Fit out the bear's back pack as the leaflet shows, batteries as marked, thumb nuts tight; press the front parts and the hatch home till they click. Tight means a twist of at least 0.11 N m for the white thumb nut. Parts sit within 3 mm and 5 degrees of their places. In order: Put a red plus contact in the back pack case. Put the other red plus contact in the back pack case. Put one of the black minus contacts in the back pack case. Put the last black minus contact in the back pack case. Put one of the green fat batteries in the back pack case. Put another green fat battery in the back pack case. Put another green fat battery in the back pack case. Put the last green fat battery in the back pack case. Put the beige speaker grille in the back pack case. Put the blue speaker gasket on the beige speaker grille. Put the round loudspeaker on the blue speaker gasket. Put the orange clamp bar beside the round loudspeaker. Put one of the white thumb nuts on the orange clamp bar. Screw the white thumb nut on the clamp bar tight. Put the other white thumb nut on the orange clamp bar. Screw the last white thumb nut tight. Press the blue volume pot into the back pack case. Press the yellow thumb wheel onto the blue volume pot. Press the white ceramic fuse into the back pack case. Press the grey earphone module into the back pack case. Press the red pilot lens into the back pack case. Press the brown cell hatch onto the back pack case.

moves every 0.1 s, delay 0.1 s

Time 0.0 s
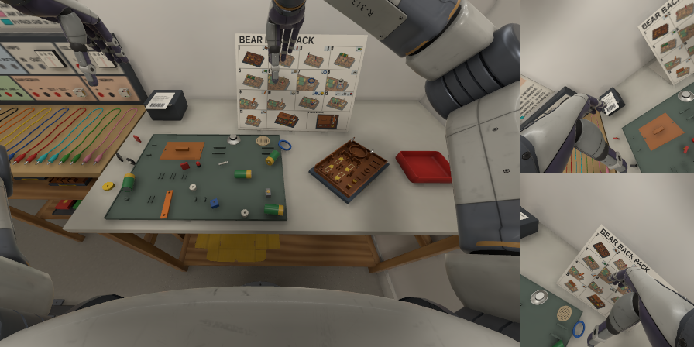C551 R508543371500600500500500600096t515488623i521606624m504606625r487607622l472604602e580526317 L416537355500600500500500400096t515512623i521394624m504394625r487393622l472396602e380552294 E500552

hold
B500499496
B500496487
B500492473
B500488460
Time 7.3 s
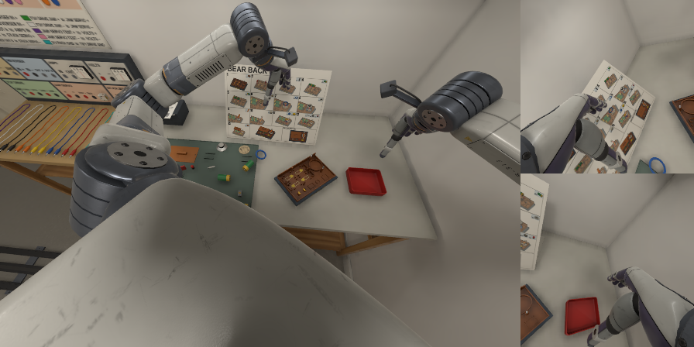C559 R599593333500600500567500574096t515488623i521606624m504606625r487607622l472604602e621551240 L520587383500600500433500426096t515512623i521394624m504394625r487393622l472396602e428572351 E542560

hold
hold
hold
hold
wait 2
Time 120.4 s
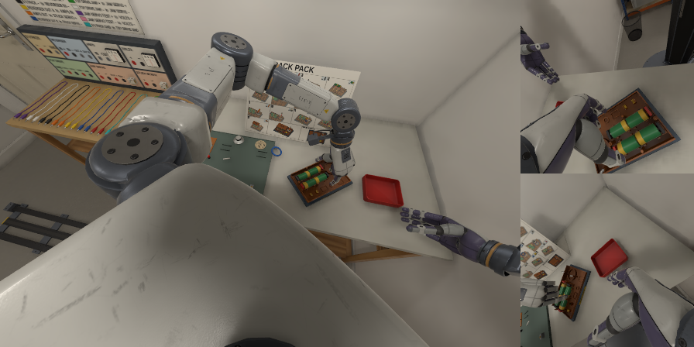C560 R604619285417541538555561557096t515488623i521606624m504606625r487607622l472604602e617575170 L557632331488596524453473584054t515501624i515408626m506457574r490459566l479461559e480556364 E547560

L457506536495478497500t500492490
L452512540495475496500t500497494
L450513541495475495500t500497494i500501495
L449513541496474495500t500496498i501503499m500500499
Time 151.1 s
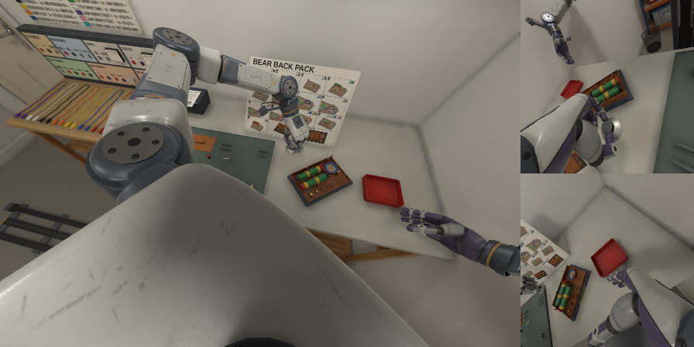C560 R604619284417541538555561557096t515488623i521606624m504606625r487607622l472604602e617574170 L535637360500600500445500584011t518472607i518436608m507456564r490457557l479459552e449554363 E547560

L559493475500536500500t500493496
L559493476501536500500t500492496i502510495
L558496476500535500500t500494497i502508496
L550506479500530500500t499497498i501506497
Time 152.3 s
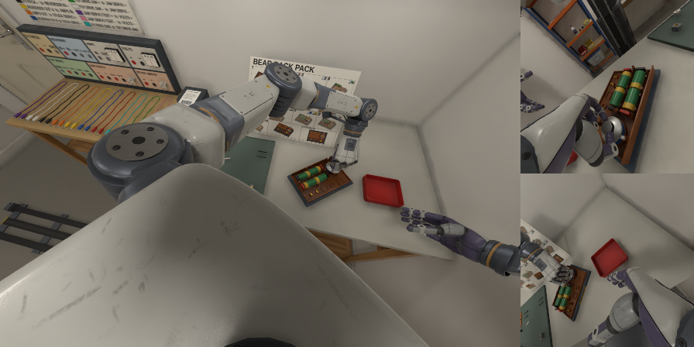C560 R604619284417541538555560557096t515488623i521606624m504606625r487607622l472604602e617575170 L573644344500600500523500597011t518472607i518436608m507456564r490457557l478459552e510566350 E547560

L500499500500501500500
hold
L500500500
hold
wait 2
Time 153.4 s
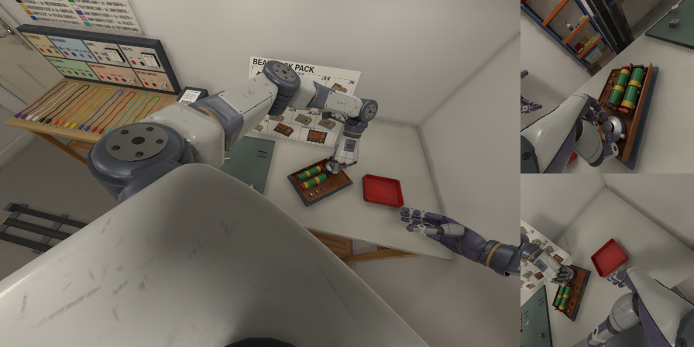C560 R604619284417541538555560557096t515488623i521606624m504606625r487607622l472604602e617575170 L573645345502600504524495597011t518472607i518436608m507455564r490457557l478459552e509566351 E547560

L500505500
hold
hold
L500501500
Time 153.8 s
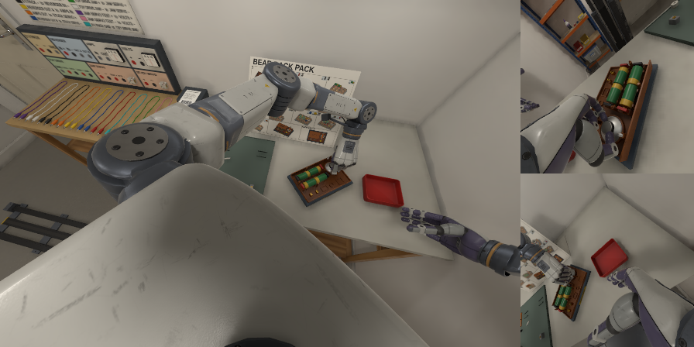C560 R604619284417541538555560557096t515488623i521606624m504606625r487607622l472604602e617575170 L573647345502600505524495597011t518472607i518436608m507455564r490457557l478459552e509566350 E547560

Lt499499499i500503499
Lt499500500i500501500
Lt500502500i500498500
Lt500504500i500496500
Lt500504500
Lt500502500
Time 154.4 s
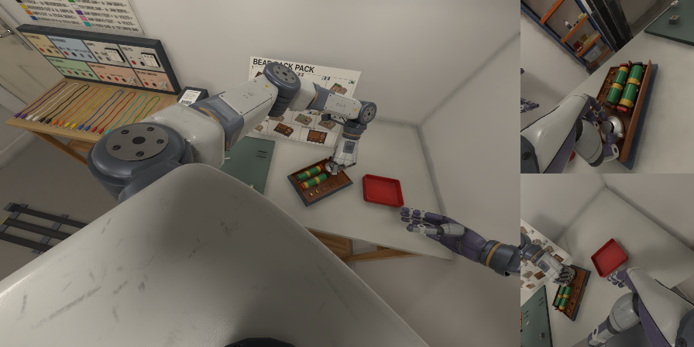C560 R604619284417541538555560557096t515488623i521606624m504606625r487607622l472604602e617575170 L573647345502600505524495597016t518475607i518433608m507455564r490457557l478459552e509567350 E547560

Li500499500
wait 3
L500497500
L500493500
L500487500i500499500m500500502r500501501l500501501
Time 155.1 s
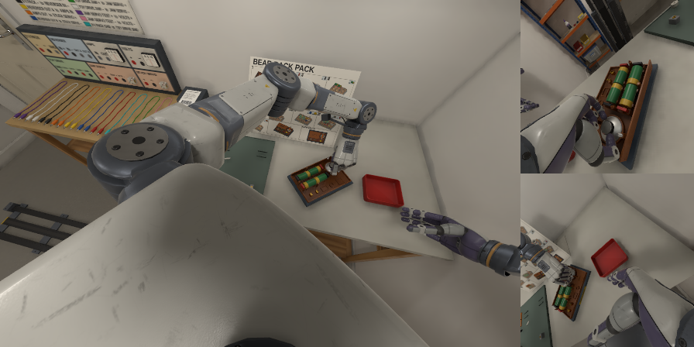C560 R604619284417541538555560557096t515488623i521606624m504606625r487607622l472604602e617575170 L573647345502600505524495597018t518476607i518431608m507455564r490457557l478459552e509566350 E547560

L500481500t500499500m500501505r500502503l501502503
L500478500t499499500m500500506r500501503l501502506
L500479500i499501499m500500506r500503504e497485505
L500484500m500500505r500501505
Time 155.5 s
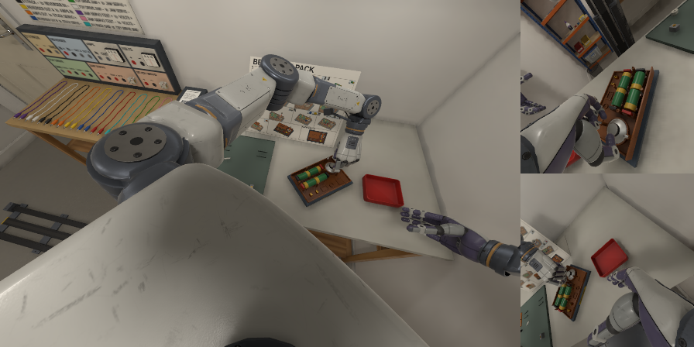C560 R604619284417541538555560557096t515488623i521606624m504606625r487607622l472604602e617575170 L573640345502600505524495597017t518475607i518430608m507456569r490459560l479461555e508562352 E547560

Lr500500504l500500502
Lr500499503
Ll500500501
hold
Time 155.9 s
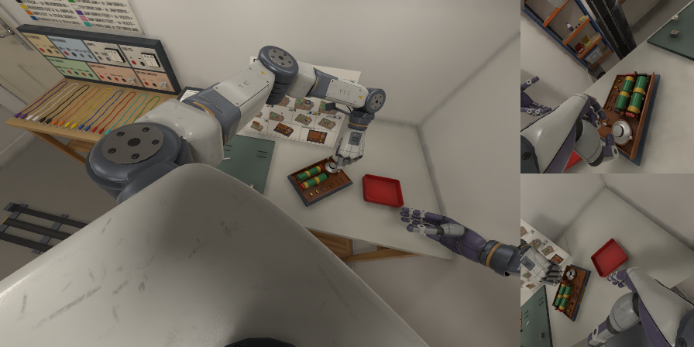C560 R604619284417541538555560557096t515488623i521606624m504606625r487607622l472604602e617575170 L573636345502600505524495597016t517475607i517431608m507456574r490460565l478461559e507559353 E547560

L499500500500499500500
L493500499500497500500t500497499i500503499m500500499
L485501498500495500500t500499500i500501500m500500501r500500501
L474502498500492500500t500497499i500503499m500500499r499500500
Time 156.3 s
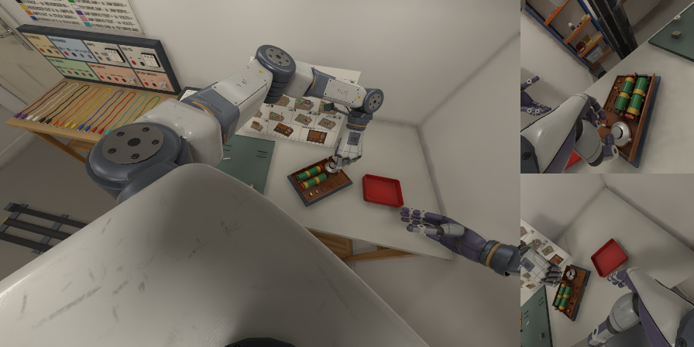C560 R604619285417541538555561557096t515488623i521606624m504606625r487607622l472604602e617575170 L571636345502600505521495598014t517474606i517433607m507456574r490460565l478461559e505559354 E547560

L463502497500488500500t500501500i500500501m500500501
L451502495499484500500t500498499i500503499m500500499r500500499
L442502493499481500500t501500500i500500501m500500501r500500501
L437503493499479500500r500500501
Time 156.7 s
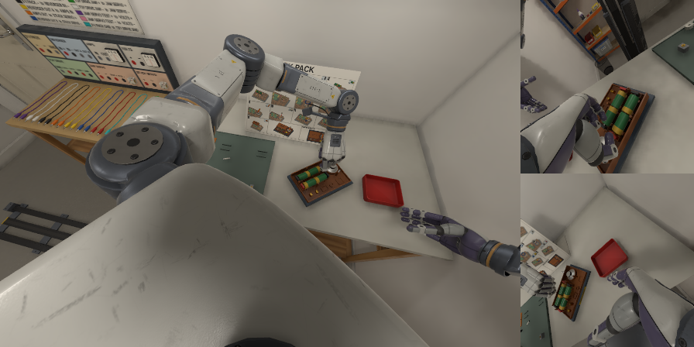C560 R604619284417541538555561557096t515488623i521606624m504606625r487607622l472604602e617575170 L554637343501600505503495600012t517472606i518435607m507456574r490460565l478461559e488557362 E547560

L436503493499478500500t500501501
L434503492498478500500
L434503492498479500500
L434503492499478500500
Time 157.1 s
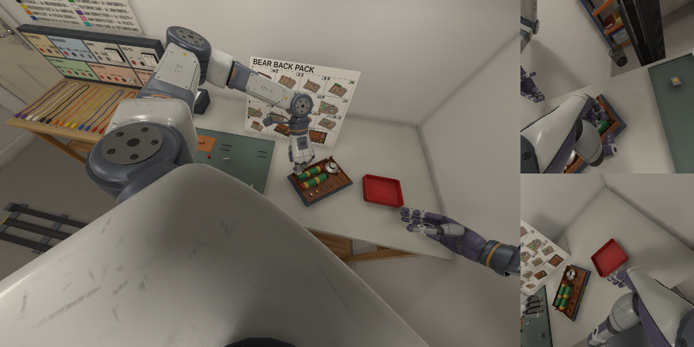C560 R604619284417541538555560557096t515488623i521606624m504606625r487607622l472604602e617575170 L528638340499600504472496596013t517473607i517434608m507456574r490460566l478461559e456554364 E547560

L434503492499478500500
L435503492499478500500
L434504493499479500500
L435503493499479500500
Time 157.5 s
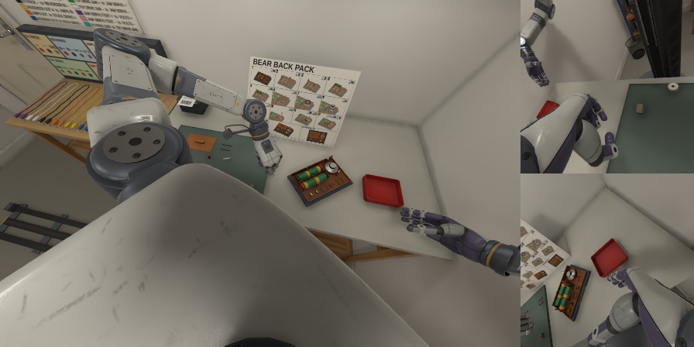C560 R604619284417541538555560557096t515488623i521606624m504606625r487607622l472604602e618575170 L501639336499600503444497583013t517473607i517434608m507456574r490460566l478461559e424551354 E547560

L434504493499478500500
L434504492499478500500e443485439
L434503493500479500500e451484434
L435503492500479499500e459484431
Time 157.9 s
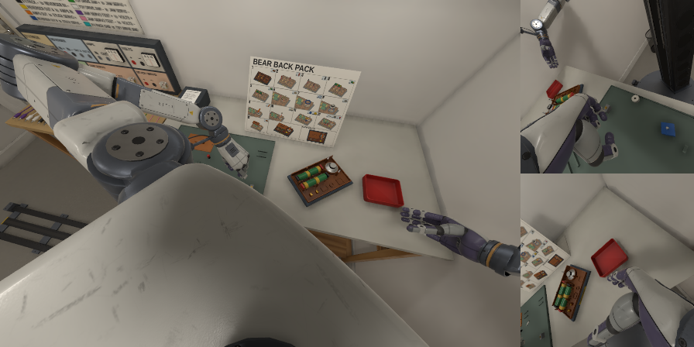C560 R604619284417541538555561557096t515488623i521606624m504606625r487607622l472604602e617574170 L474641333499600501421498561013t517473607i517434608m507456574r490460566l478461559e398545332 E547560

L435503492499478500500e468485431
L434504493499478500500e475490430
L436503493500479500500e483494433
L440504493500481500500e489495441
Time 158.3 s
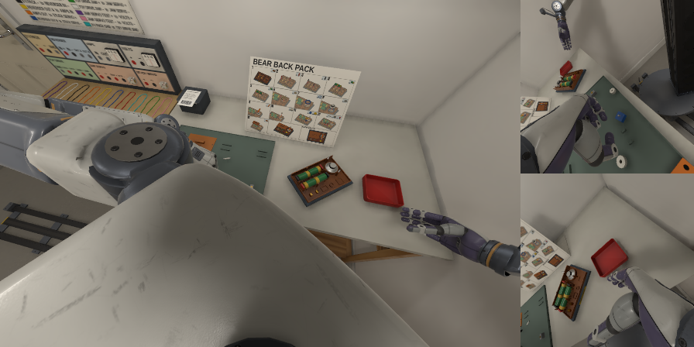C560 R604619284417541538555560557096t515488623i521606624m504606625r487607622l472604602e617575170 L447642330499600500406499534013t517473607i517434608m507456574r490460566l478461559e384540303 E547560

L448503494500483500500e496490461
L460502496500487500500e500485481
L471502498500490500500e501486491
L483501499500494500500e501492496
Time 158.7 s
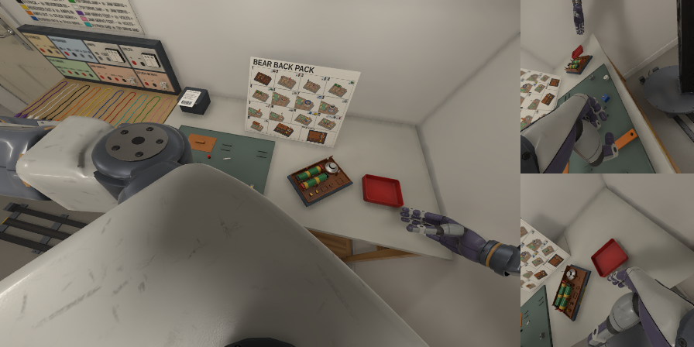C560 R604619285417541538556560557096t515488623i521606624m504606625r487607622l472604602e618575170 L428643328500600501401500513013t517473607i517434608m507456574r490460566l478461559e381536285 E547560

L489500499500496500500e501494499
Le501497502
L498500500
hold
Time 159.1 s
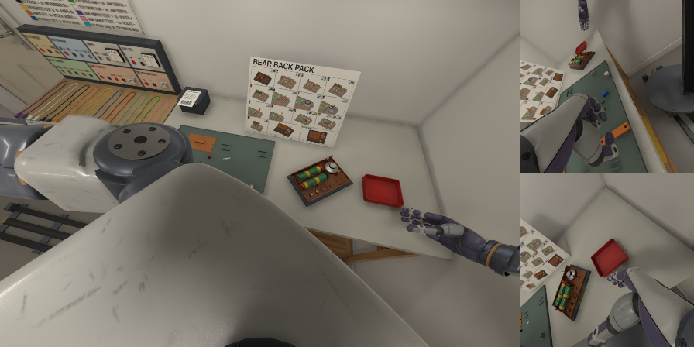C560 R604619285417541538555560557096t515488623i521606624m504606625r487607622l472604602e617575170 L424643327500600501400500508013t517473607i517434608m507456574r490460566l478461559e382533284 E547560

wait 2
L500504500
L500507501
L500511501499499500500
L500514501
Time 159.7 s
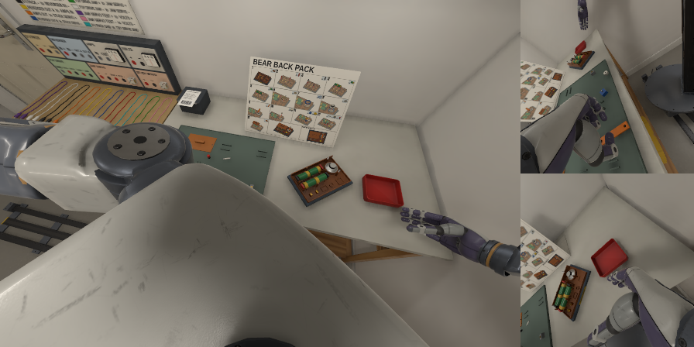C560 R604619285417541538555560557096t515488623i521606624m504606625r487607622l472604602e617575170 L423645328500600501400500508013t517473607i517434608m507456574r490460566l478461559e381534285 E547560

L500517501
L500517500
L500514500e499512502
L500510500
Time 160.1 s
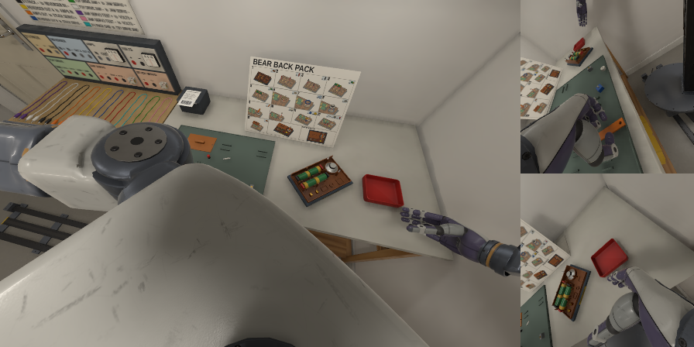C560 R604619284417541538555560557096t515488623i521606624m504606625r487607622l472604602e617575170 L423651328500600500400500507013t517473607i517434608m507456574r490460566l478461559e381539288 E547560

L499506500
L500504500
L500502500
hold
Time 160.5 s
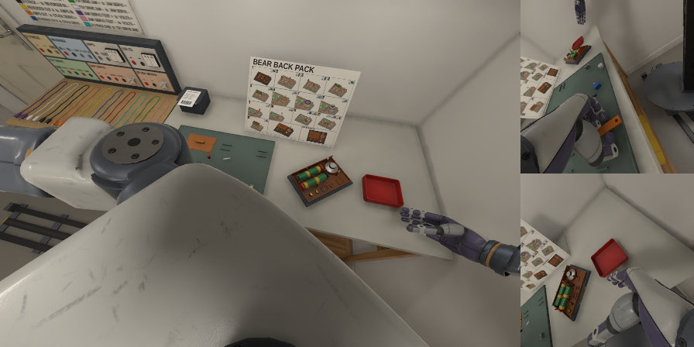C560 R604619284417541538555560557096t515488623i521606624m504606625r487607622l472604602e617575170 L423654328500600500400500507013t517473607i517434608m507456574r490460566l478461559e381542288 E547560

hold
L500500500t500495500i500505500
hold
Li501506500
Lt500498500i501506500
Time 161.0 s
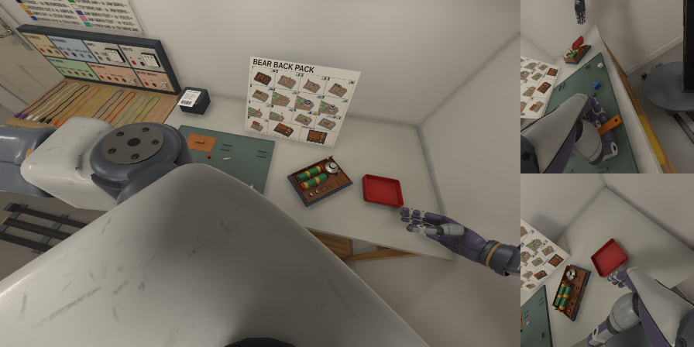C560 R604619284417541538555560557096t515488623i521606624m504606625r487607622l472604602e617575170 L423654328500600500400500507008t517469607i518437608m507456574r490460566l478461559e381542288 E547560

Li501506500
Lt500501499i500502499
Lt501498498i501503497m500500498r500500498l501499499
Lt501494497i501505496m500500497r500500497l501499497
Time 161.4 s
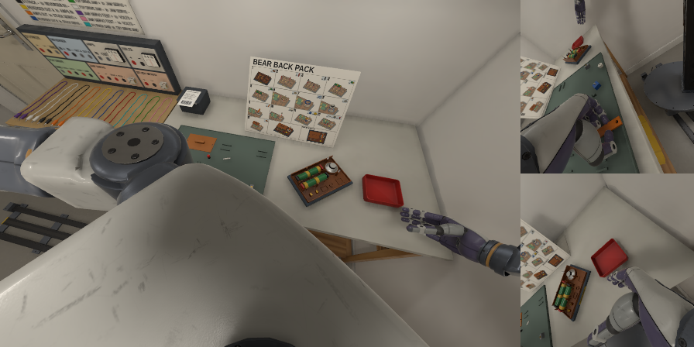C560 R604619285417541538555560557096t515488623i521606624m504606625r487607622l472604602e617575170 L423654328500600500400500507005t517469607i518442609m507456574r490460566l478461559e381542288 E547560

Lt501494497m500500497r500500497
Lt500493497i501508496m500500497r500500497l501500498
Lm500500497r500500497l500500498
Lm500500497r500500497l500500498
